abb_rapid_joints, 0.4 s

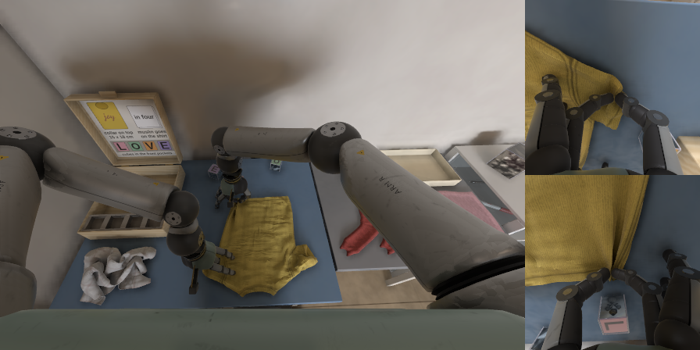R joints 81 -11 -109 57 -71 1 68, 523 100 838, 0 0 -100, -4 100 0, 0, tips 0 -12 143, 23 78 145, 0 6 143, -23 82 144. L joints 85 37 -123 134 -66 -28 93, 288 179 838, 0 2 -100, 0 100 2, 0, tips 0 12 144, 23 -84 143, 0 -5 144, -23 -78 145. Torso joints 789. Base. Head 0 52. Camera 129 2 1508, 61 0 -79, 0 -100 0
T_ROB_R: MoveAbsJ [80.8,-11.2,-108.7,57.5,-71.1,1.2,68.3], vmax, fine, tool0;
T_ROB_R: g_MoveTo 0.0;
T_ROB_R: Set_thumb [0.0,-11.7,143.3];
T_ROB_R: Set_index [23.0,78.0,144.6];
T_ROB_R: Set_middle [0.0,5.9,143.2];
T_ROB_R: Set_ring [-23.0,81.7,143.8];
T_ROB_L: MoveAbsJ [84.6,37.1,-123.2,134.4,-66.3,-27.7,93.0], vmax, fine, tool0;
T_ROB_L: g_MoveTo 0.0;
T_ROB_L: Set_thumb [0.0,12.5,143.6];
T_ROB_L: Set_index [23.0,-84.2,143.0];
T_ROB_L: Set_middle [0.0,-5.1,143.6];
T_ROB_L: Set_ring [-23.0,-78.1,144.7];
Set_torso [789.0];
Set_base [0.0,0.0,0.0];
Set_head [0.0,52.1];

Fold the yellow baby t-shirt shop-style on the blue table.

T_ROB_R: MoveAbsJ [81.0,-7.2,-106.8,62.6,-69.0,0.2,68.4], vmax, fine, tool0;
T_ROB_R: Set_thumb [0.0,-3.3,140.1];
T_ROB_R: Set_index [23.0,77.8,144.6];
T_ROB_R: Set_middle [0.0,-4.1,139.1];
T_ROB_R: Set_ring [-23.0,78.1,145.1];
T_ROB_L: MoveAbsJ [86.0,36.7,-122.1,136.1,-67.6,-26.3,95.3], vmax, fine, tool0;
T_ROB_L: Set_thumb [0.0,3.6,140.2];
T_ROB_L: Set_index [23.0,-89.1,139.7];
T_ROB_L: Set_middle [0.0,5.4,138.9];
T_ROB_L: Set_ring [-23.0,-77.4,145.0];
Set_head [0.0,52.2];
